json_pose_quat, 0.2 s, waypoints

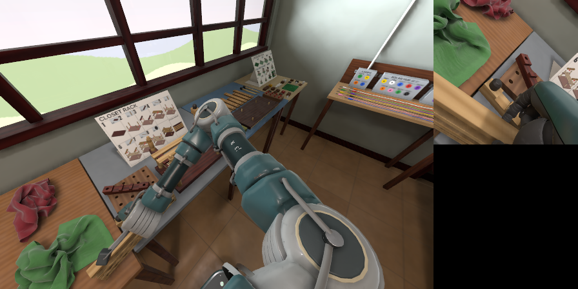R 443 34 89, 4 2 -100, 96 26 4, 13, tips 16 30 124, 15 70 125, 6 45 62, -10 43 56, -22 42 51. Base. Camera 114 -58 671, 53 -48 -70, -67 -74 0
{"arm": {"position": [0.443, 0.034, 0.089], "rotation": [0.009, 0.608, 0.794, 0.020], "gripper": 0.013, "thumb": [0.016, 0.030, 0.124], "index": [0.015, 0.070, 0.125], "middle": [0.006, 0.045, 0.062], "ring": [-0.010, 0.043, 0.056], "little": [-0.022, 0.042, 0.051]}, "base": [0.000, 0.000, 0.000]}

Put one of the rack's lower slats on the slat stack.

{"arm": {"position": [0.443, 0.034, 0.080], "rotation": [0.010, 0.608, 0.794, 0.020], "gripper": 0.000, "thumb": [0.017, 0.043, 0.121], "index": [0.017, 0.057, 0.122], "middle": [0.006, 0.044, 0.063], "ring": [-0.011, 0.043, 0.056]}}
